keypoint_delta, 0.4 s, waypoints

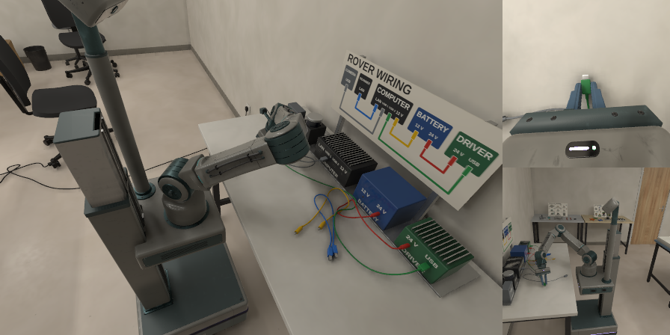R 85 715 942, -25 92 29, 77 0 64, 17. Base. Camera 1540, 3 67 74, 100 -4 0

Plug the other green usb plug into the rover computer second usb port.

R535467441543500538543500501 B500500500
